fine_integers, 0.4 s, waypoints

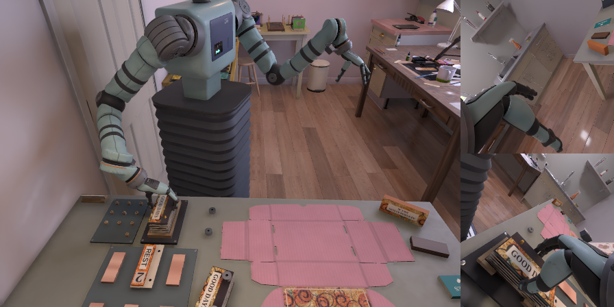R 67 -480 890, 1 -1 -100, 94 35 0, 56, tips 12 5 104, 20 74 105, 6 74 105. L 524 184 1116, 0 0 -100, -100 0 0, 81, tips 13 10 103, 18 -89 104, 3 -90 105. Base. Camera 527 -976 1519, -34 75 -57, 92 40 -3
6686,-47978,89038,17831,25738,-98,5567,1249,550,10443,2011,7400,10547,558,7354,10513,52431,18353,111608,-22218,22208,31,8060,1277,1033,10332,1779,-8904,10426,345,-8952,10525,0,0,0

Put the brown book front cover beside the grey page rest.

6659,-47967,90190,17835,25676,-140,4114,1246,921,10445,2011,7320,10554,557,7148,10502,52416,18352,111615,-22221,22212,18,8060,1277,1033,10332,1779,-8904,10426,345,-8952,10525,0,0,0
